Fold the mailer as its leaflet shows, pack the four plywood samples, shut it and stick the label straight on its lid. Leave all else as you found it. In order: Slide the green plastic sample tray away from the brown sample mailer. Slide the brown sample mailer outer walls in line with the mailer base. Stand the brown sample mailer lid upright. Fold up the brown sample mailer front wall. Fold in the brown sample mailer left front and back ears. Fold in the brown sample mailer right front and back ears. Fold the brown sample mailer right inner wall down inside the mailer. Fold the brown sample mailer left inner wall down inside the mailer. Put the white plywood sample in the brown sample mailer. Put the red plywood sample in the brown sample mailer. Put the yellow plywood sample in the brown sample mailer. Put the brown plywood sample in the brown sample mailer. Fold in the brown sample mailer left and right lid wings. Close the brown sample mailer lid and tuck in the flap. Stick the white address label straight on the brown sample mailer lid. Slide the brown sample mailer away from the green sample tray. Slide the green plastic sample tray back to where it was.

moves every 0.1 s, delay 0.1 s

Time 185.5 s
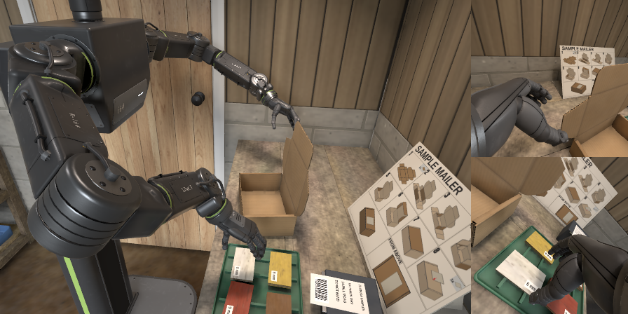C529 R506632381501600501599499488070t513498604i517581605m503580606r489581602l477580590e457553322 L546599494498568427400503506059t513497605i517425606m504425605r490424602l477423591e460542556

L503498502499496502500
hold
hold
R498499500
L499499499
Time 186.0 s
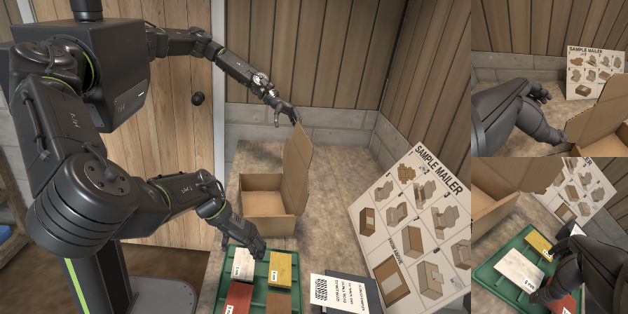C529 R506632381500600500599500487070t513498604i517581605m503580606r489581602l477580590e457553321 L547598495500567425400499500059t513497605i517425606m504425605r490424602l477423591e462538555

hold
R502509504
R505525512500501500500
R507535515e518521521
R505534513500502500500
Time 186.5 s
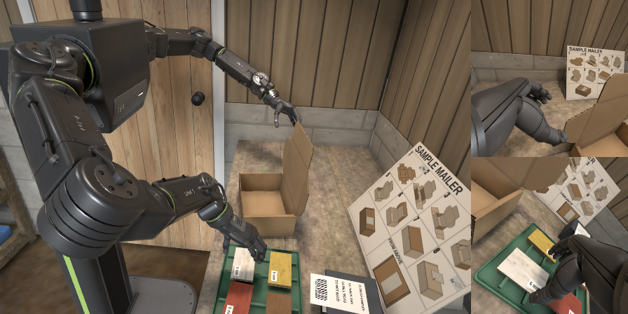C529 R507637383500600500599500487070t513498604i517581605m503580606r489581602l477580590e458555323 L548598495500567426400500500059t513497605i517425606m504425605r490424602l477423591e462538555

R503526507
R500521502
R499514500
R498508499
hold
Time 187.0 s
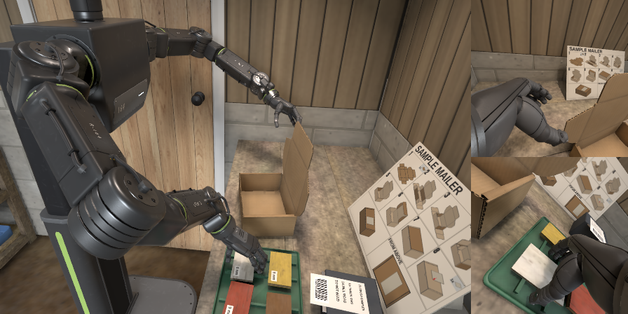C529 R508648386500600500599500485070t513498604i517581605m503580606r489581602l477580590e462562330 L548598495500567426400500500059t513497605i517425606m504425605r490424602l477423591e462538555

hold
hold
Rt500504500i500498500m500498500r500497500l500497501
Rt500509500i500492500m500492500r500492500l500491502
Rt500512500i500489500m500489500r500488500l499489501
Rt500511500i500489500m500489500r500488500l499496500
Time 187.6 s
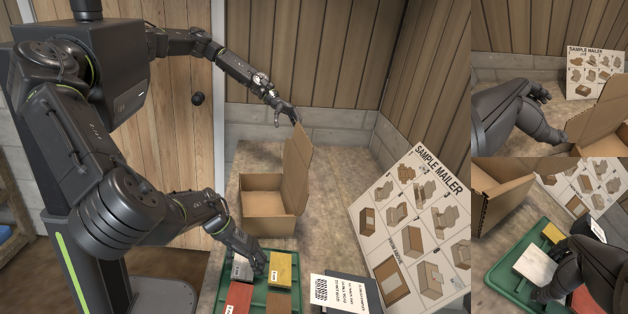C529 R508648386500600500599500485059t513503604i517575605m503575606r490576602l478572593e462562330 L548598495500567426400500500059t513497605i517425606m504425605r490424602l477423591e462538555

Rt500504500i500499500m500500499r500495500
Rt500511500i500498500m500500499r500499500
Rt500519498i500495500m500499499r500499500
Rt500521498i500491500m500496500
Rt500520497i500488499m500493499
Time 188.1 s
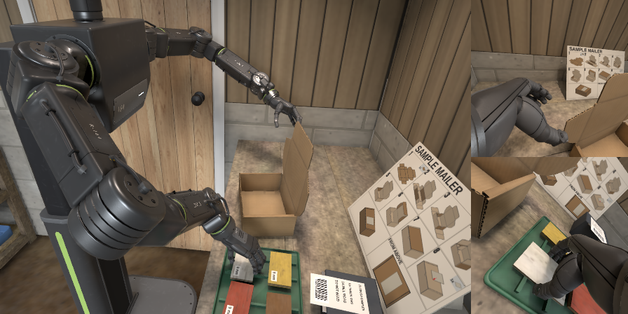C529 R508648386500600500599500485051t513509605i517572606m503572605r489572602l477570592e462562330 L548598495500567426400500500059t513497605i517425606m504425605r490424602l477423591e462538555

Rl500498500
hold
Rt500520497l500498500
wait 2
R499483500
R501466501501499500500e501481491
R507453510501495500500e507474493
R514452522500491500500
R523457538500488500500
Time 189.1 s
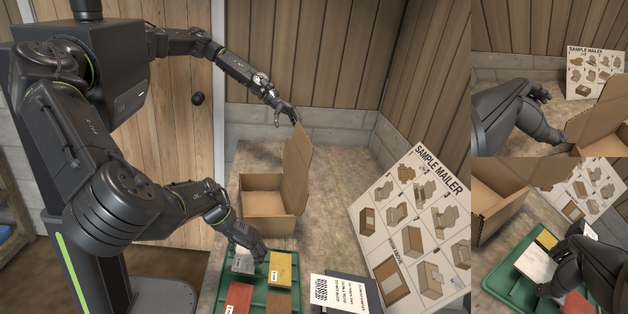C529 R509639387500600501599500487050t513509605i517571605m503572605r489572602l477568592e462557327 L548598495500567426400500500059t513497605i517425606m504425605r490424602l477423591e462538555

R528464551500486500500e535485527
R528476562500489500500e541494541
R523487570500493500500e542502552
R519496575e538511560
R516501576e533514566
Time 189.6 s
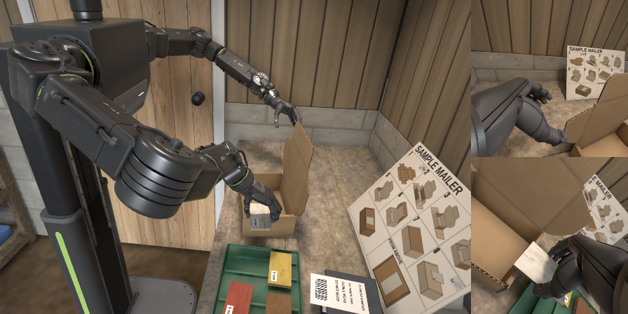C529 R519626409500600500600500504050t513509605i517571605m503572605r489572602l477568592e476552340 L548598495500567426400500500059t513497605i517425606m504425605r490424602l477423591e462538555

R514506573e525516567
R513512565e517517564
R509526548e507522552
R505539530e499526539
R501548514t499520497r501497500e493528527
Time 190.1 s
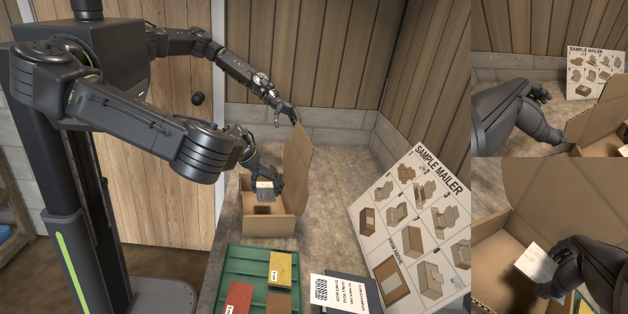C529 R525630440499600500600501504050t513509605i517571605m503572605r489572602l477568592e486559368 L548598495500567425400500500059t513497605i517425606m504425605r490424602l477423591e462538555

R500549504e490527521
R499541500
R498529498
R498516498
hold
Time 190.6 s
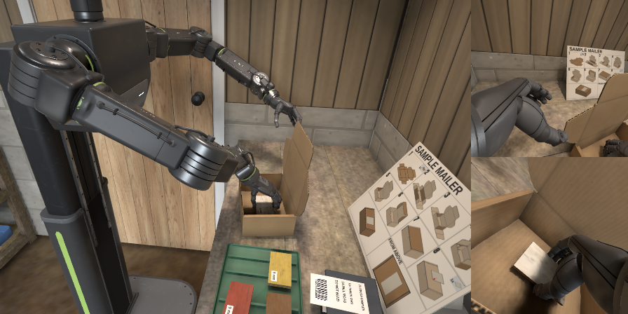C529 R526648444500600500600500504050t512509605i517571605m503572605r490572602l477568592e482570377 L548598495500567426400500500059t513497605i517425606m504425605r490424602l477423591e462538555

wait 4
R499500498
hold
hold
R499500498
hold
hold
hold
Rt500510499i500494500m500497500r500498500
Rt499500500i500499500m500499500r500500501
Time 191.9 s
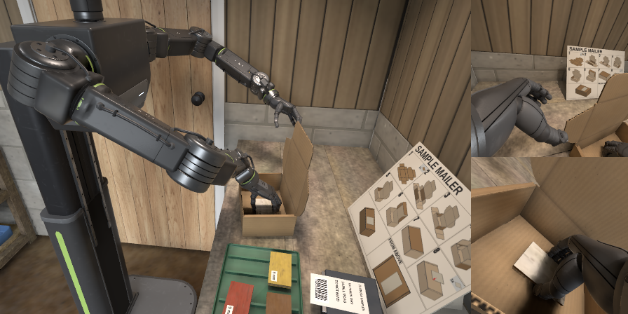C529 R525650443500600500600500504050t512509605i518571605m503572605r490572602l477568592e481571377 L548598495500567426400500500059t513497605i517425606m504425605r490424602l477423591e463538555

Rt500499500i500501500m500501500r500501500l500501500
Rt500499500i500502500m500502500r500502500l500502500
Rt500499500i500503500m500503500r500503499l500503500
Rt500498500i500503500m500504500r500503500l500503500
Rt500490500i500509500m500510500r500508500l500508499
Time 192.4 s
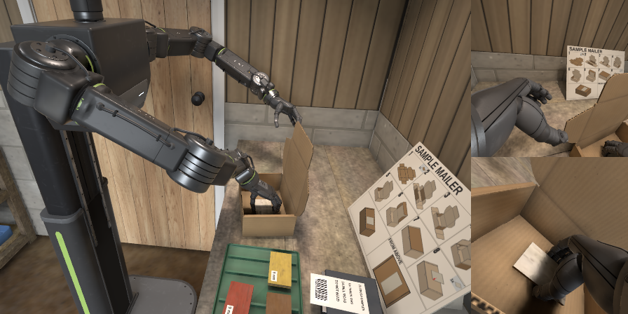C529 R525650443500600500600500504055t512507605i518574605m503574605r490574602l477570592e481571377 L548598495500567426400500500059t513497605i517425606m504425605r490424602l477423591e463538555

Rt501488500i500507500m500511500r500506500l501508498
Rt501489499i500504500m500510500
Rt500498500l500504498
Rt500503500i500499500m500499500
Rt500512502i500495501m500494501
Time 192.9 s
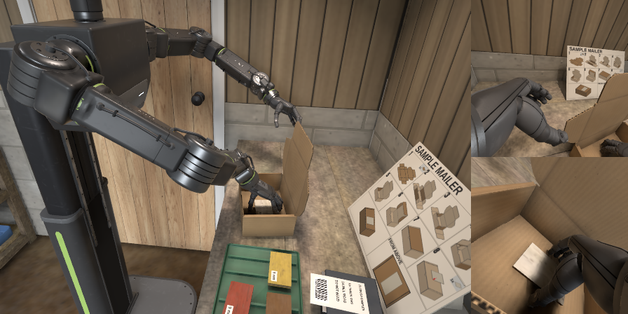C529 R525650443500600500600500504075t513495604i518581606m503585605r490581602l478577591e481571377 L548598495500567426400500500059t513497605i517425606m504425605r490424602l477423591e462538555

R499486499t500519501i500491501m500491500
R499463498t500520501i500491501
R498444495t501514499i500493500m500494500e513470480
R497438489t500486499i500508499m500503500e512465475
R492448475e506468465
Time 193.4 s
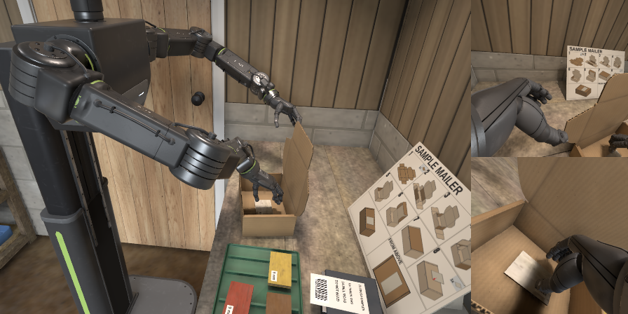C529 R525637443501600501600499504043t513517606i518571607m503576605r490581602l477579590e484566374 L548598495500567425400500500059t513497605i517425606m504425605r490424602l477423591e462538555

R486465456i500508499e496476452
R480482439e486482441
R477492428t500498499e476485434
R476497424e469486435
R475499423500501501500e462486436
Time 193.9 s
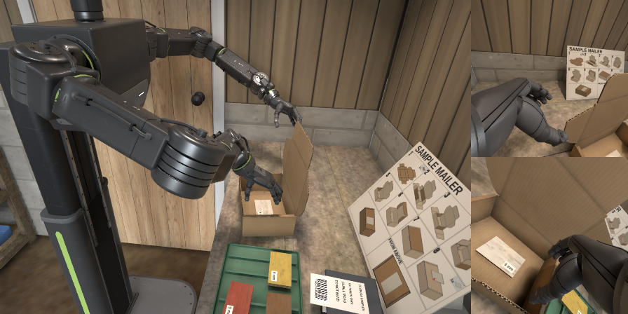C529 R520625421501600501600499504069t513499605i518580605m503580605r490581602l477579590e482555352 L548598495500567425400500500059t513497605i517425606m504425605r490424602l477423591e462538555

R475502423500504501500e457487441
R474505423499508501500e453490447
R474508423499511501500e450491453
R474510423500512501500e448491459
R475511423500513500500e447490464
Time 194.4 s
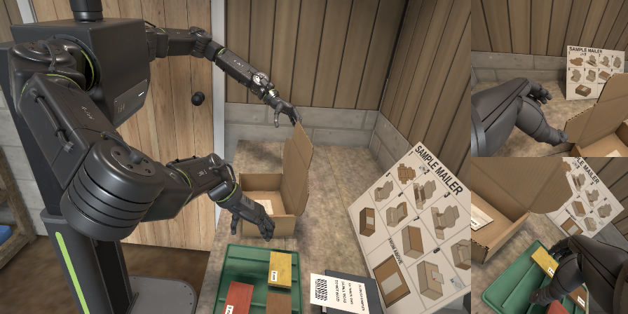C529 R511627387500600500600500495069t513498604i518580605m503580605r490581602l477579590e464550326 L548598495500567425400500500059t513497605i517425606m504425605r490424602l477423591e462538555

R475511423500513500500e446490469
R477510432499513500500e453490476
R481508445499510501500
R488505464499507500500
R494502482
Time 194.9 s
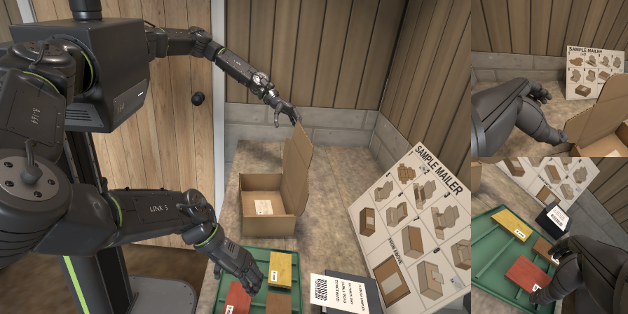C529 R502631357500600501597500477069t513498604i518580605m503580605r490581602l477579590e442546312 L547598495500567426400500500059t513497605i517425606m504425605r490424602l477423591e463538555

hold
hold
hold
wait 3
R499499501
hold
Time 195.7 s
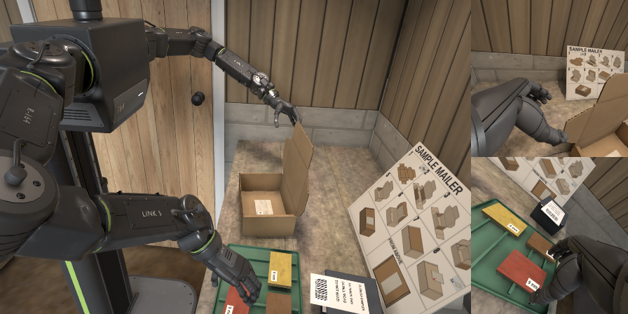C529 R502632355500600500597500475069t513498604i518580605m503580605r490581602l477579590e439545311 L548598495500567426400500500059t513497605i517425606m504425605r490424602l477423591e463538555

hold
hold
R504518505500499500500
R508535509
R508545509500498500500
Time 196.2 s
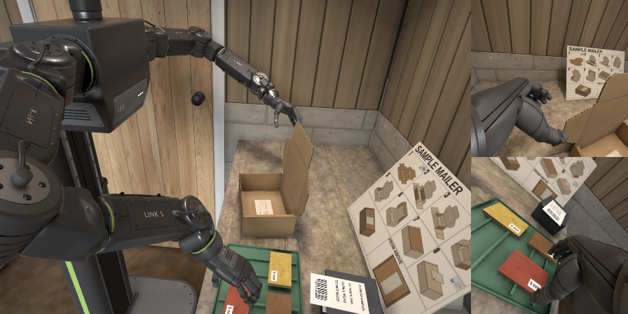C529 R502635356500600500597500476069t513498604i518580605m503580605r490581602l477579590e440546311 L547598495500567426400500500059t513497605i517425606m504425605r490424602l477423591e463538555

R505539506e520521514
R501525503
R499511501
hold
hold
